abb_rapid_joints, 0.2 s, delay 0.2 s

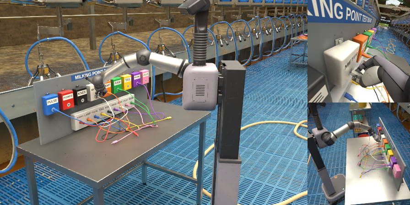R joints 112 2 1 55 120 64 -17, 652 -306 1004, 52 -30 -80, -49 -87 1, 1, tips 10 32 103, 13 53 106, 6 38 53, -9 37 47. Torso joints 820. Base. Camera 120 1473 1530, 10 -95 -30, -100 -10 0
MoveAbsJ [111.8,1.5,1.5,54.7,119.5,63.7,-17.1], vmax, fine, tool0;
g_MoveTo 0.6;
Set_thumb [10.3,32.0,103.4];
Set_index [12.7,52.7,105.6];
Set_middle [5.6,37.7,52.7];
Set_ring [-8.6,36.6,46.8];
Set_torso [820.4];
Set_base [0.0,0.0,0.0];

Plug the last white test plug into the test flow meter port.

MoveAbsJ [109.6,2.0,1.8,50.4,119.6,64.4,-19.1], vmax, fine, tool0;
g_MoveTo 0.0;
Set_thumb [16.7,57.7,90.2];
Set_index [18.5,22.4,90.4];
Set_middle [5.6,37.8,52.7];
Set_ring [-8.6,36.7,46.8];
Set_base [-0.1,-0.1,0.0];
